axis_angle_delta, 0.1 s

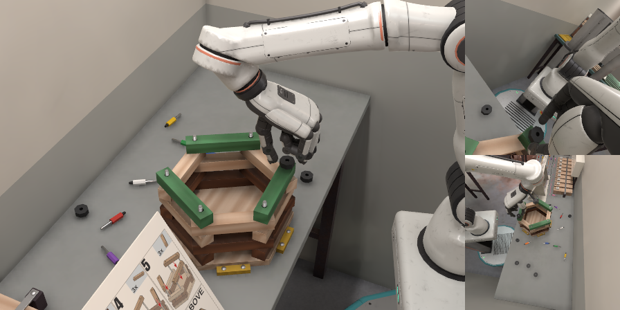R 444 -30 189, 0 -1 -100, -99 -11 0, 22, tips 21 36 177, 22 97 178, 9 61 102, -14 57 92, -30 55 83. Base. Camera 424 879 969, 11 -75 -65, -99 -15 0

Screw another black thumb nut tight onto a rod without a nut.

position: 1.4 0.2 2.2; rotation: -0.26 -0.06 0.96 6.2; gripper: 2.6; thumb: 0.0 -0.3 0.0; index: 0.0 0.2 0.0; middle: -0.1 0.1 0.2; ring: 0.0 0.0 0.1; little: 0.0 0.0 0.1
base: 0.0 0.0 0.0
